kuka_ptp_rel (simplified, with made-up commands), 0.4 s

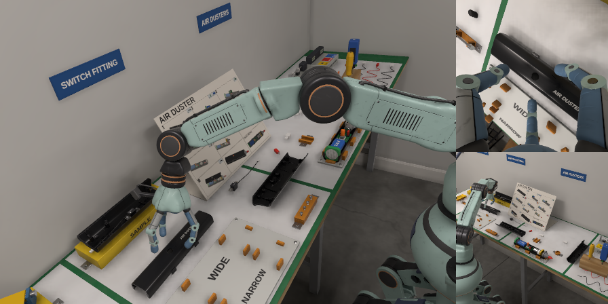R joints -43 54 50 18 58 110, 439 562 867, -11 40 -91, 22 -88 -42, 80, tips 0 -48 146, 42 24 147, -41 24 147. Torso joints 202. Base. Camera -134 789 1498, 65 -52 -55, -68 -72 -12

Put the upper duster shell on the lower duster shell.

PTP_REL {A1 0.00, A2 0.15, A3 -0.05, A4 0.03, A5 -0.11, A6 -0.05}
GRIP(80.1)
